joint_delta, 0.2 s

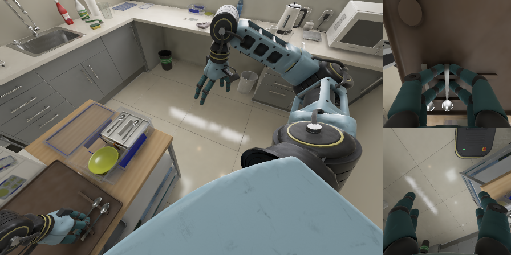R joints 62 75 -45 118 -88 109 130, 399 -331 231, 0 0 -100, 0 100 0, 112, tips 19 -66 131, 19 66 131, -19 66 131, -19 -66 131. L joints 65 88 -96 135 -114 69 82, 298 305 19, 0 0 -100, 86 50 0, 8, tips 19 11 131, 19 -13 131, -19 -11 131, -19 11 131. Torso joints 710. Base. Camera 111 -40 577, 46 -31 -83, -55 -83 0

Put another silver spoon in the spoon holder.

R501498500499500501500500r500500500 L499502499499500497498496t500498499i500504499m500504500r500497500 B500500500
